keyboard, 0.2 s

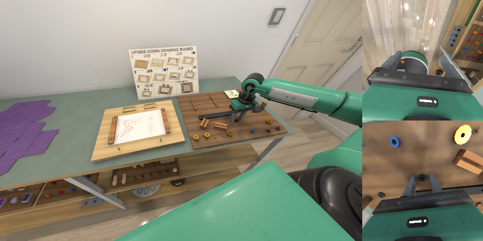R 300 461 461, 1 100 -1, -97 0 -25, 38. L -612 441 -181, 1 100 0, -21 0 98, 110. Base. Head -23 46. Camera 486, 0 72 70, 100 0 0

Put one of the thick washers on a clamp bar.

-
